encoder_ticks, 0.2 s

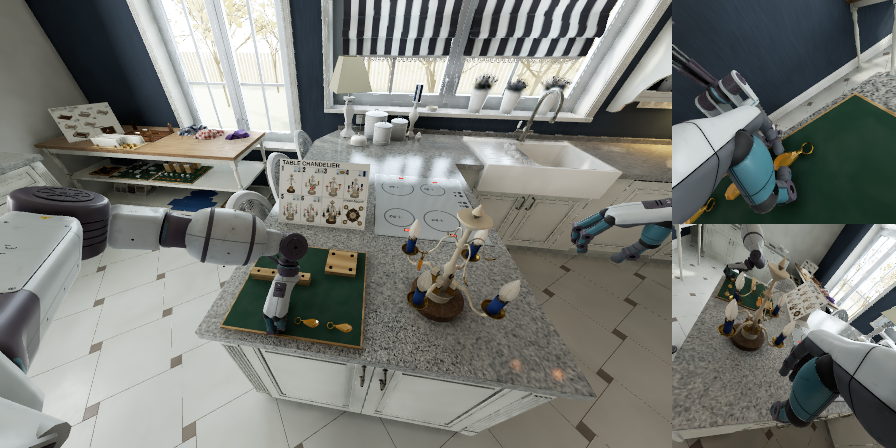R joints 79 70 -62 74 115 -81 -67, 665 -556 279, 0 0 -100, 38 93 -1, 46, tips 21 25 153, 30 91 154, 6 92 154. L joints 88 52 -111 106 106 -84 -126, 437 263 11, -1 0 -100, 100 7 -1, 11, tips 25 -35 133, 26 -78 135, 9 -54 86. Torso joints 555. Base. Head 13 40. Camera 129 18 696, 75 17 -64, 22 -98 0
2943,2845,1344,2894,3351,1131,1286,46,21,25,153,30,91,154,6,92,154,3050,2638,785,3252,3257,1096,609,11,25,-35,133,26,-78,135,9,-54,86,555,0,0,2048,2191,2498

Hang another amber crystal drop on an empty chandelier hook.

2943,2846,1344,2895,3351,1132,1286,46,21,25,153,29,91,155,6,92,154,3055,2642,788,3259,3260,1092,612,0,24,-39,132,27,-75,134,9,-54,82,555,0,0,2048,2189,2498
